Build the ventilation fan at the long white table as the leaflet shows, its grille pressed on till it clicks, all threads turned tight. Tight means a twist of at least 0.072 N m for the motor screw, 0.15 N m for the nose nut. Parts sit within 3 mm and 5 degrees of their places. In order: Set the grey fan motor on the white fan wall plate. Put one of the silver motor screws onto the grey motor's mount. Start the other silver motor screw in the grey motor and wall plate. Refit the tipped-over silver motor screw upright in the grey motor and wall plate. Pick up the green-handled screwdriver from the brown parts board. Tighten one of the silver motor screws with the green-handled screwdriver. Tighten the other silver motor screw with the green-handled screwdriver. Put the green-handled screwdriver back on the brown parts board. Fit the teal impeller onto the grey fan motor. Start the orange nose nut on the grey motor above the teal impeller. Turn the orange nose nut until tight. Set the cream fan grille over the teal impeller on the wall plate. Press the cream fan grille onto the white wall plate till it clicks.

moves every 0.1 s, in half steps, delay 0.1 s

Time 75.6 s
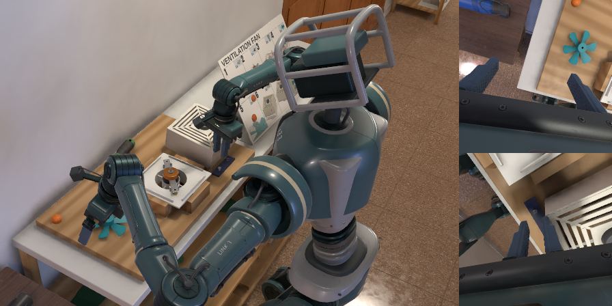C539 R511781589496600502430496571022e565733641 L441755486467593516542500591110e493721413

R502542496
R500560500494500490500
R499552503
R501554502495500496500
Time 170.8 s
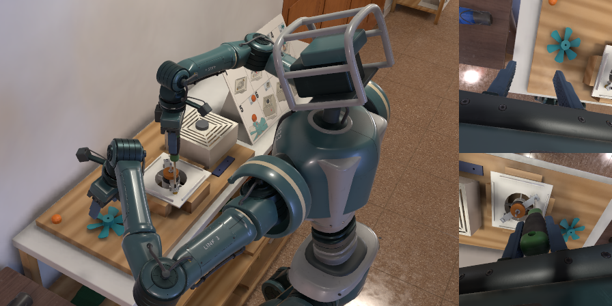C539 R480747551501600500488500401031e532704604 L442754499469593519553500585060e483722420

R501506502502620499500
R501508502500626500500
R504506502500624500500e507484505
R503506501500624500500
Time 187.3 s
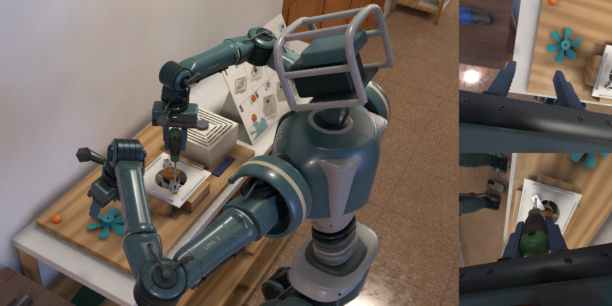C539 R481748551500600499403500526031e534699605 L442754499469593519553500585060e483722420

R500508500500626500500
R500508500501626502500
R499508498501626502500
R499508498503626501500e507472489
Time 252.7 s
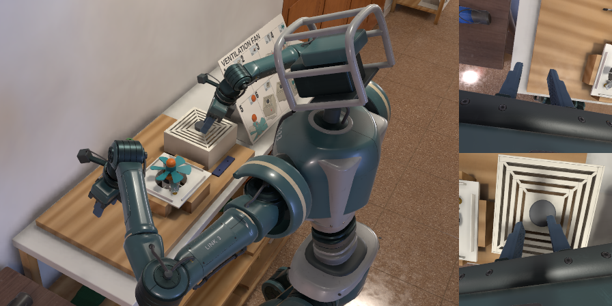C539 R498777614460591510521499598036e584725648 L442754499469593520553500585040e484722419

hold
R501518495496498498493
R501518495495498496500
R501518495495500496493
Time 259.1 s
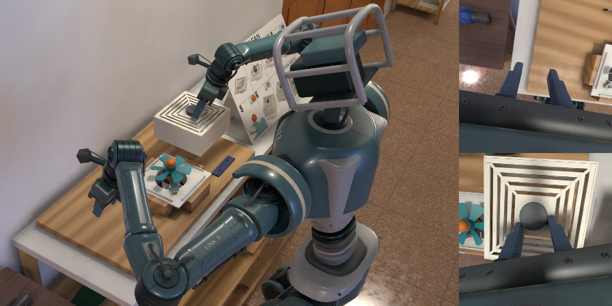C539 R491756606462592509523500597039e573714644 L442754499469593520553500585040e484722419

R465444421
R464450419
R462458415
R460468412
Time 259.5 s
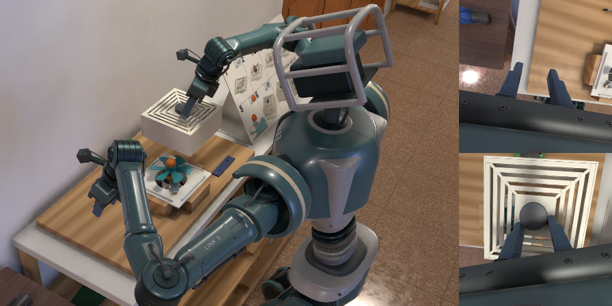C539 R484743587462592509523500597039e555704633 L442754499469593520553500585040e484722419

R462494411
R465518416
R474548439
R484568465
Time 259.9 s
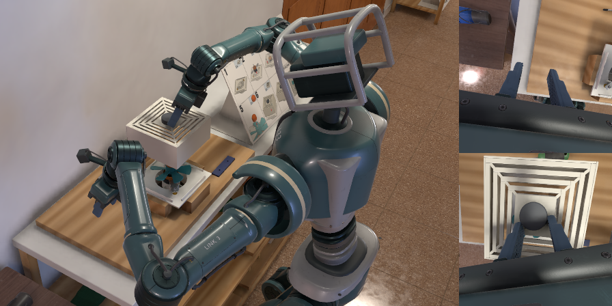C539 R477742571462592509523500597039e545702623 L442754499469593520553500585040e484722419

R495576487
R500570496
R502562499
R503550501e500516504
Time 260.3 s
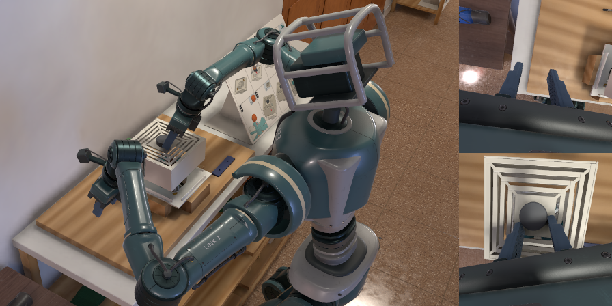C539 R475757566462592509523500597039e541709621 L442754499469593520553500585040e484722419

R503528501e502504503
R500508500501500502500e501502502
R500498500
hold
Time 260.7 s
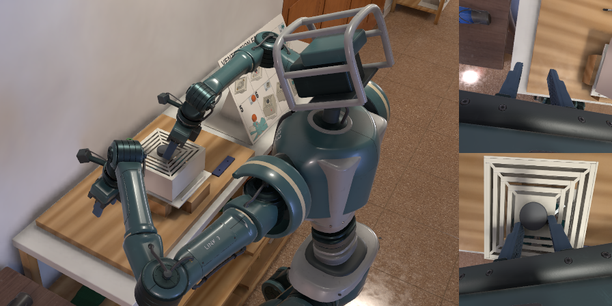C539 R475764566461592509523500597039e541712622 L442754499469593520553500585040e484722419

hold
hold
R500490500
R500484500
R503492498502504508500
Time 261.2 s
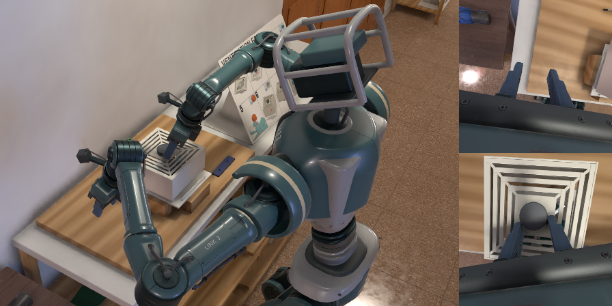C539 R475763566461592509523500597039e541712622 L442754499469593520553500585040e484722419

R507504496505510516500
R511512496509516523500
R511514496511520526500
R510512497507516524500
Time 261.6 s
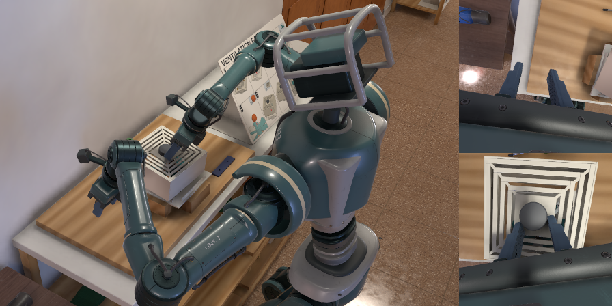C539 R476764566452586517532499595039e541711621 L442754499469593520553500585040e484722419

R508510498506512518500
R504512500505506509500
hold
hold
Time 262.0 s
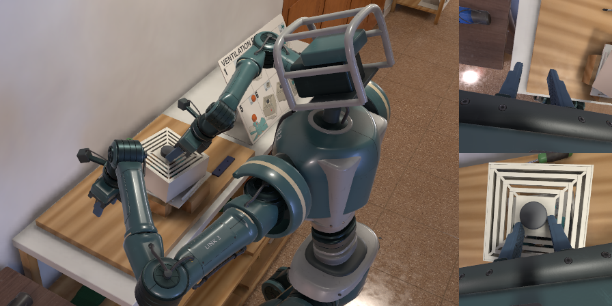C539 R477765566443579523539502592038e540711621 L442754499469593520553500585040e484722419

hold
R502500496
R502494496
R502494496500494493500
R503498498498490489500
R504500500497484488500
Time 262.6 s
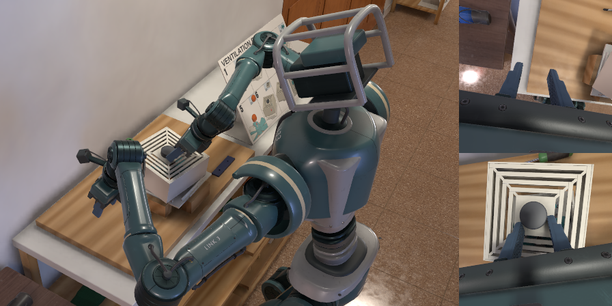C539 R478764565445580522537500593038e540711620 L442754499469593520553500585040e484722419

R504502500496482486500
R505500501497486488500
R504500500499490491500
R503500501500494496500
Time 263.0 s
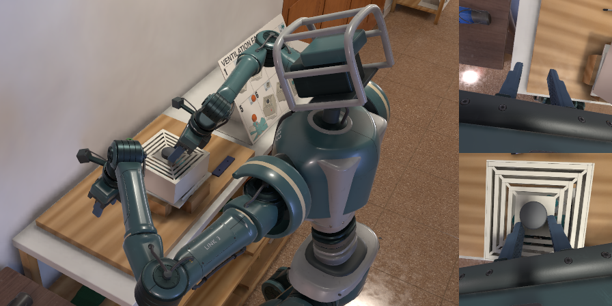C539 R478764565450586514527499596038e542711623 L442754499469593520553500585040e484722419

hold
hold
hold
R503502505502500496500
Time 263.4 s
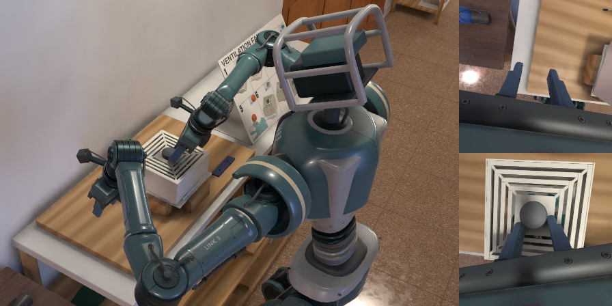C539 R479764564452587512524500597038e542711623 L442754499469593520553500585040e484722419

R506502506501500495500
R506502506502500492500
R505502509502500492500
R502506508
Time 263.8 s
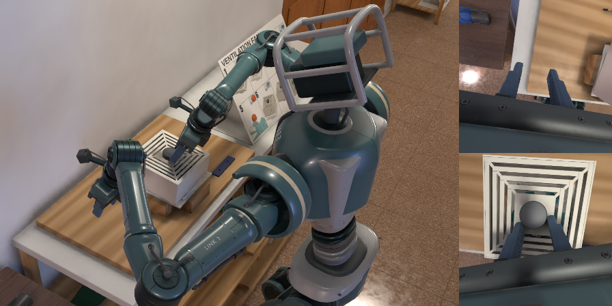C539 R479765565455589511523500597038e542712623 L442754499469593520553500585040e484722419

R503512510502500496500
R504518507
R507522508
hold
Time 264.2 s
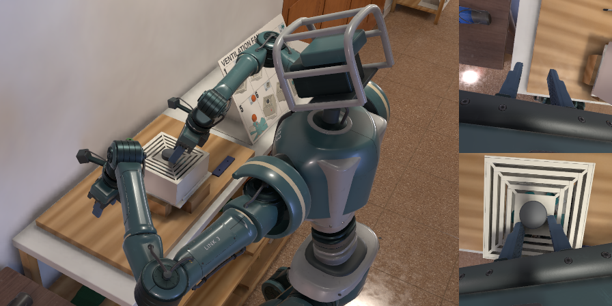C539 R478766565455589510522500597038e543712624 L442754499469593520553499585040e484722419

hold
R501506506502502496493
hold
R499506503502502499493
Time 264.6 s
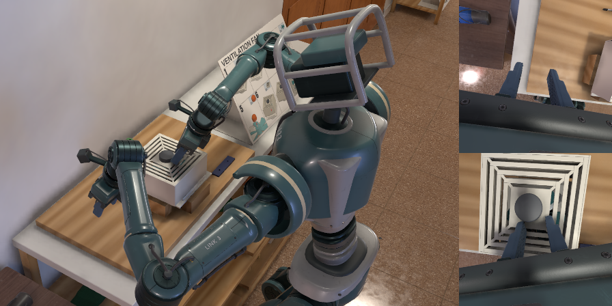C539 R480768566457589512523498597027e542713624 L442754499469593520553500585040e484722419

R499506503500502500493
hold
R500506500502500499493
R500506500502500499500
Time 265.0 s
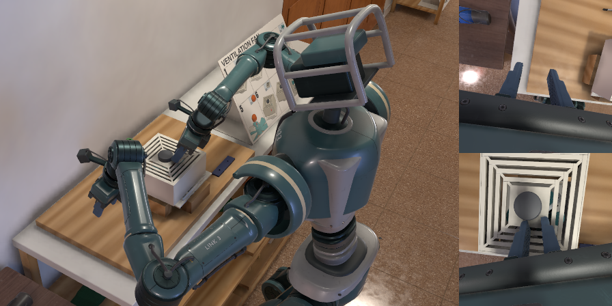C539 R480768566457589512523498597012e542713623 L442754499469593520553500585040e484722419

R498500501500500500496
hold
R498500501500500500497
hold
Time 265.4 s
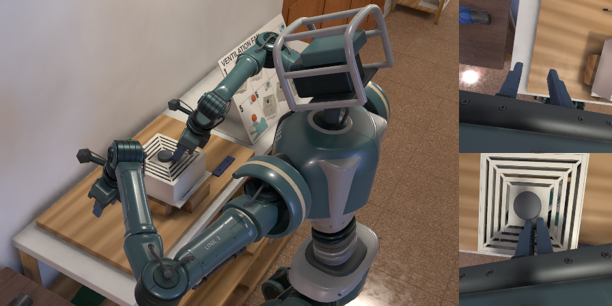C539 R480768566457589512523498597001e542713624 L442754499469593520553500585040e484722419

hold
R503498498
R508496498500500500540
R506496499500500500540
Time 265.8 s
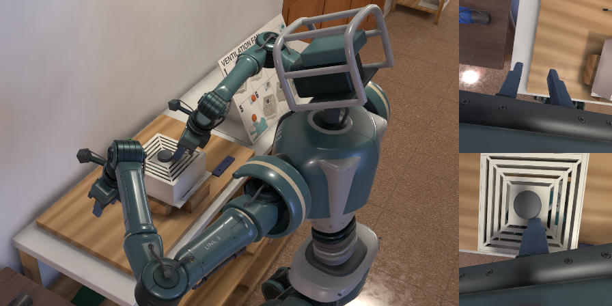C539 R480767566457589512523498597000e542713623 L442754499469593520553500585040e484722419

R503498501500500500540
R500500500500500500540
R500500500500500500540
R500500500500500500533
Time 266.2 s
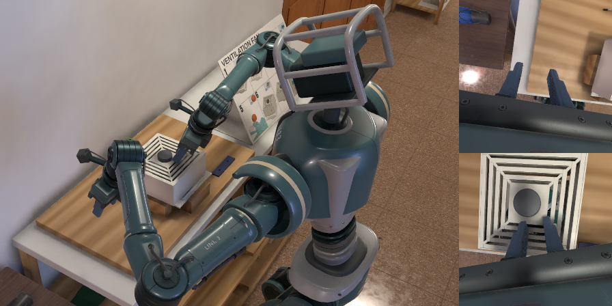C539 R481767566457589512523498597029e543712624 L442754499469593520553500585040e484722419

hold
hold
hold
hold
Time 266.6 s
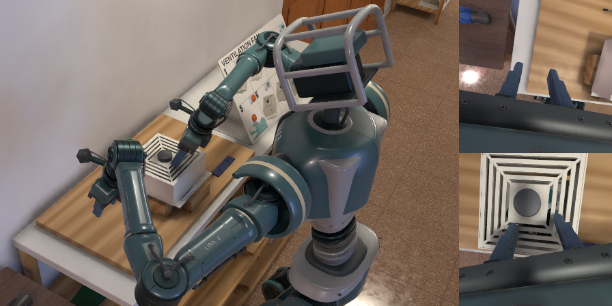C539 R481767566457589512523498597058e543712624 L442754499469593520553500585040e484722419

R497500499
R488500500
R478502501497500499500
R471502503496500498500
R471502503
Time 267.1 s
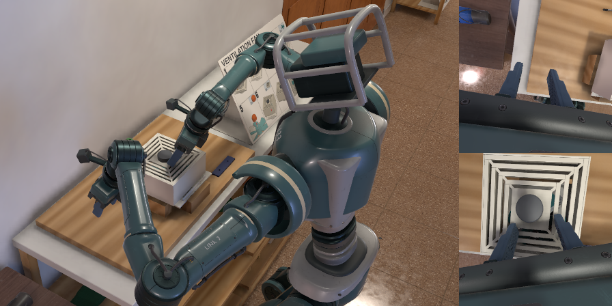C539 R478767566457590511523499597058e542713623 L442754499469593520553500585040e484722419

R473502502499498498500
R475502501498498497500
R484502500
hold
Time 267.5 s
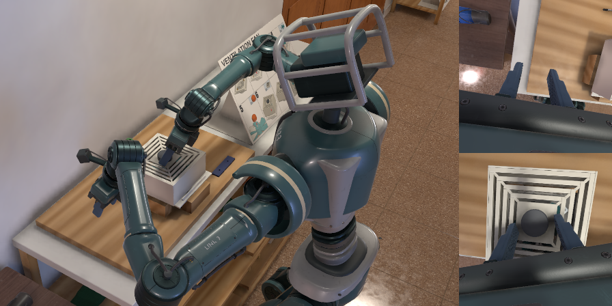C539 R472767566459591509522500598058e540714621 L442754499469593520553500585040e484722419

R500500500
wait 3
R500500500500500500493
hold
R500502500500500500493
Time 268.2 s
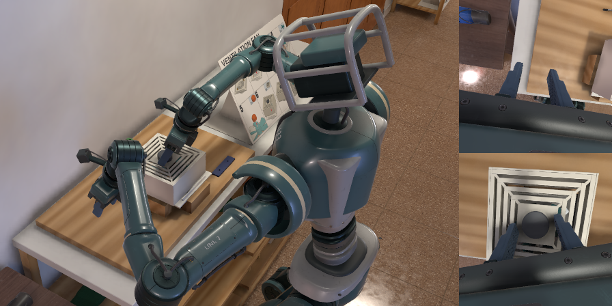C539 R472767566459591509522500598053e540714621 L442754499469593520553500585040e484722419

hold
R500500500500500500493
hold
R500500500500500500493
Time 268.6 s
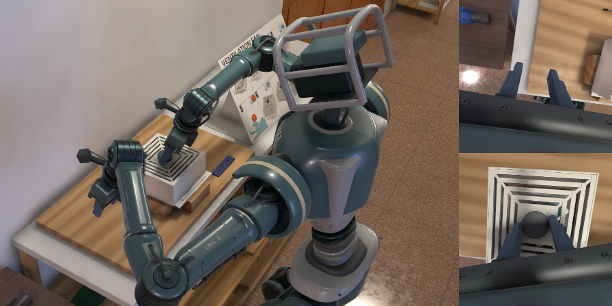C539 R472768566459591509522500598041e540714621 L442754499469593520553500585040e484722419

hold
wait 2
R500494500
R500490500
R500484500
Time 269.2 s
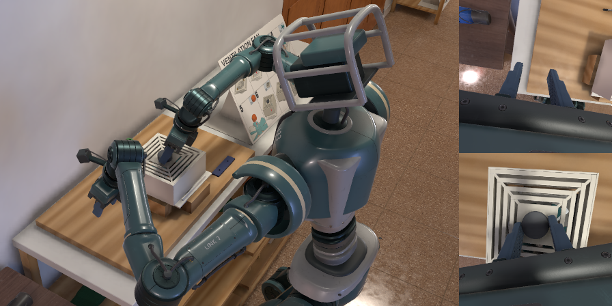C539 R472767566459591509522500598040e540714621 L442754499469593520553500585040e484722419

R502482499
R506484499499502503500
R511488498
R513494499501502502500
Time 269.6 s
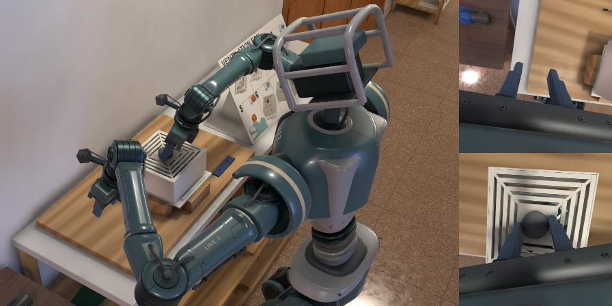C539 R473764566459591509523500597040e540713621 L442754499469593520553500585040e484722419

R513498499
R511500498
R507498500
hold
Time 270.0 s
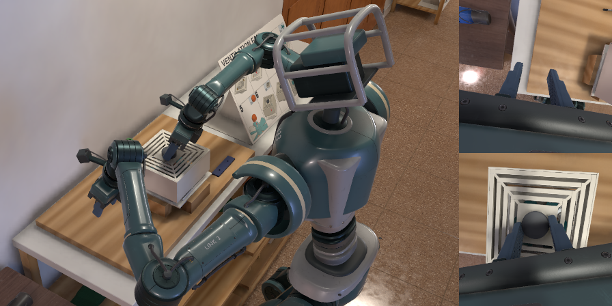C539 R475764566458590510523500597040e541712622 L442754499469593520553500585040e484722419

hold
hold
R504506500
R509512499500498500500
R507518500
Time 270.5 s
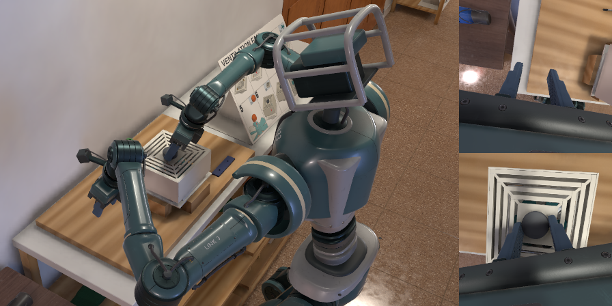C539 R476765566458590510523500597040e542713623 L442754499469593520553500585040e484722419

R503516501
R502512499
R502504499
hold
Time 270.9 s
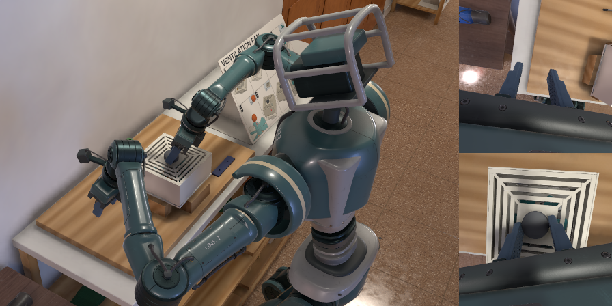C539 R476767566458590509522500597040e542714623 L442754499469593520553500585040e484722419

hold
R502508499
R502512499
R502516499
R502518499
R502522499
R502526499
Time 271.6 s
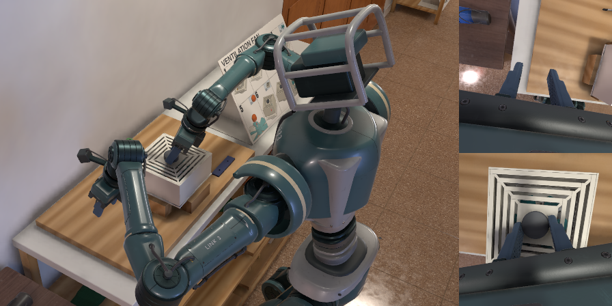C539 R476767566457590509522501597040e542714623 L442754499469593520553500585040e484722419

hold
hold
R502530499
R502534499
R502536499
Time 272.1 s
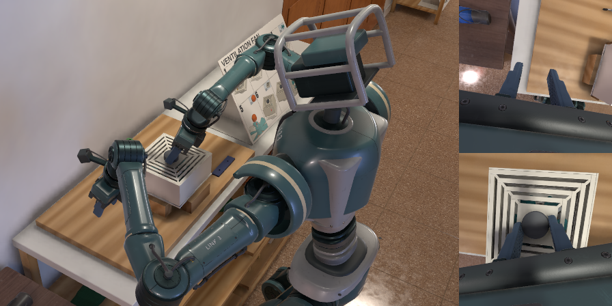C539 R476767566456589510522501597040e542714623 L443754499469593520553500585040e484722419

R502540499
hold
hold
hold
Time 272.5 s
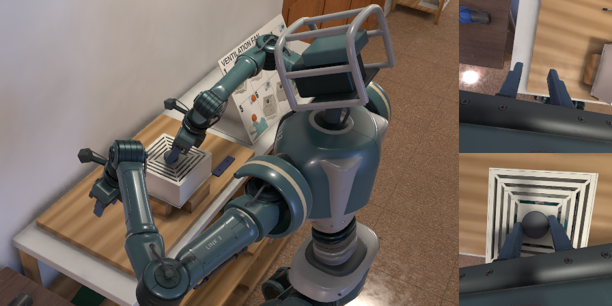C539 R476768566455589510523501597040e542715623 L443754499469593520553500585040e484722419

R502526499
R502516499
R502506499
R502500499
R501496497
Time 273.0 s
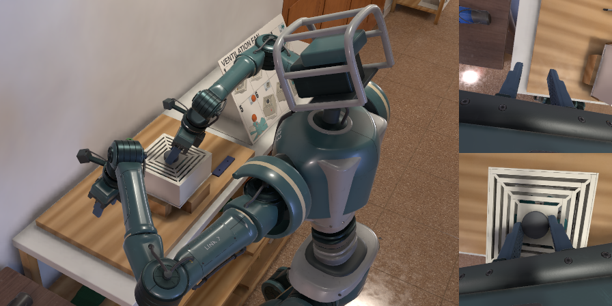C539 R476768566457590509523501597040e542714623 L442754499469593520553500585040e484722419

R501494497
hold
R502494499
hold
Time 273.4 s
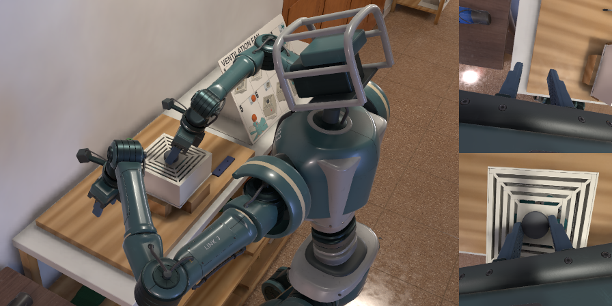C539 R476768566459591510523500597040e542714623 L442754499469593520553500585040e484722419

hold
R502498499
R500504500500500500518
hold
R502504499
hold
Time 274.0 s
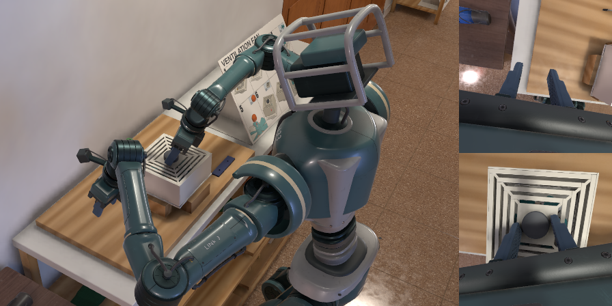C539 R476768566458590509523500597057e542714623 L442754499469593520553500585040e484722419

hold
hold
R500484500
R505466504
R522458526
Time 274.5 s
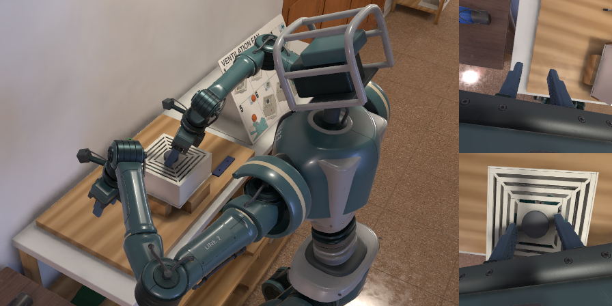C539 R476767566458590509523500597058e542714623 L442754499469593520553500585040e484722419

R546464554
R562472575499502498500e573484562
R572480583498502497500e586490564
R573484585500502496500e597492564
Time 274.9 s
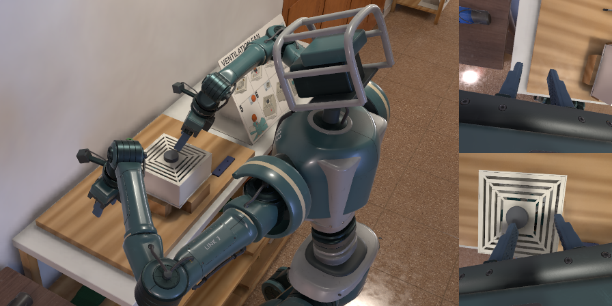C539 R484759576459591510523500597058e551710631 L442754499469593520553499585040e484722419

R575488586499502494500
R576490587
R575490588500502496500
R574492587500502496500
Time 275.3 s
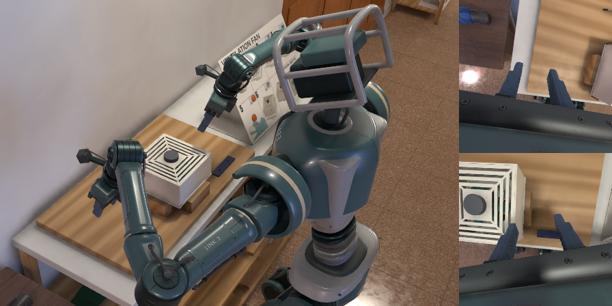C539 R500756594461592509524500597058e573710644 L442754499469593520553499585040e484722419

R574492587499502494500
R573492585
R570494580500502496500
R556496565
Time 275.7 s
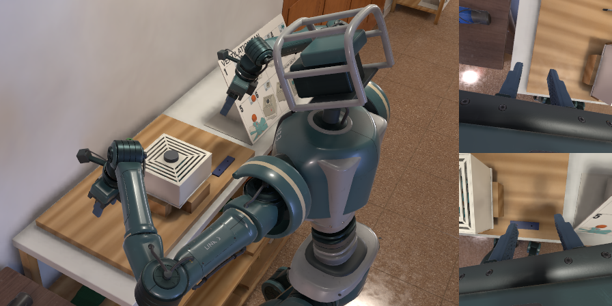C539 R515754612464593509525500597058e597713649 L442754499469593520553499585040e484722419

R542498548
R521500525
R508500509
hold
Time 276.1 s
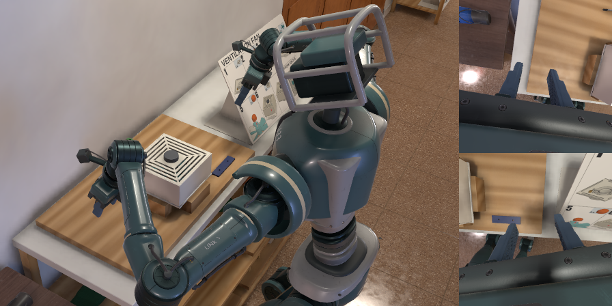C539 R524753623465593509526500597058e611716649 L442754499469593520553500585040e484722419

hold
hold
hold
hold
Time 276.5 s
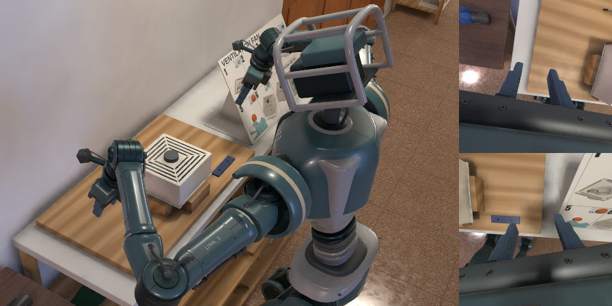C539 R525753623465593509526500597058e611716649 L442754499469593520553500585040e484722419

hold
hold
hold
hold
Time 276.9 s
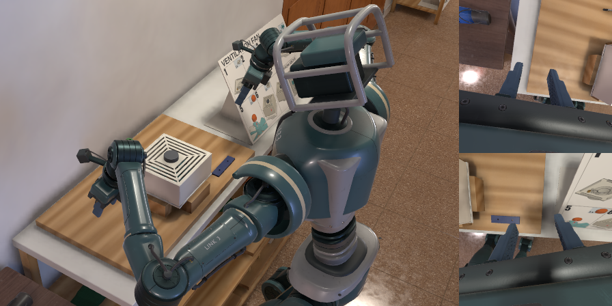C539 R524753623465593510526500597058e611716649 L442754499469593520553500585040e484722419

done
